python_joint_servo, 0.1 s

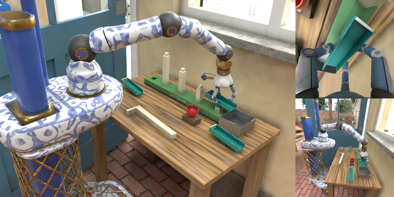R joints 33 70 19 57 -18 48 -15, 654 -245 102, 15 2 -99, 99 -1 15, 59, tips 0 -40 147, 30 20 146, -30 20 146. Torso joints 581. Base. Camera -445 -968 800, 57 66 -48, 76 -65 1
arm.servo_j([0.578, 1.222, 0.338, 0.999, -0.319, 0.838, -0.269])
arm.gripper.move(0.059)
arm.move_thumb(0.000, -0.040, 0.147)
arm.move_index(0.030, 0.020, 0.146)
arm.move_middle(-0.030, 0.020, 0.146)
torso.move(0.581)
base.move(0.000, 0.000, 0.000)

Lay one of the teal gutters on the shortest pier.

arm.servo_j([0.578, 1.222, 0.338, 0.999, -0.320, 0.837, -0.269])
arm.gripper.move(0.080)
arm.move_thumb(0.000, -0.050, 0.147)
arm.move_index(0.043, 0.025, 0.147)
arm.move_middle(-0.043, 0.025, 0.147)
